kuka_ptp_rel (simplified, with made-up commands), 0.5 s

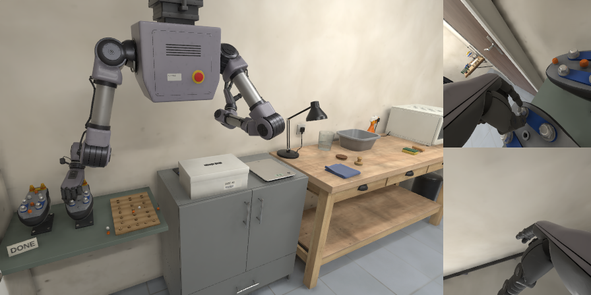R joints -47 18 139 42 64 -153, 237 -423 664, 2 -73 68, 82 40 41, 96, tips 15 -12 123, 26 105 124, 5 106 125, -16 106 122, -40 102 103. L joints -16 15 92 0 -110 155, 187 435 190, 0 0 -100, 91 -41 0, 8, tips 15 -31 124, 22 -63 125, 5 -43 74, -11 -40 66, -27 -38 59. Torso joints 755. Base. Camera -971 302 813, 83 -43 -34, -45 -89 3

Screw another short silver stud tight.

L: PTP_REL {A1 -3.07, A2 -2.59, A3 1.50, A4 -10.59, A5 6.19, A6 -13.87}
L: GRIP(0.5)
L: SET_thumb({thumb_x 0.8, thumb_y -5.9, thumb_z -1.7})
L: SET_index({index_x -0.3, index_y 4.3, index_z -1.6})
L: SET_little({little_x 0.0, little_y 0.0, little_z -1.1})
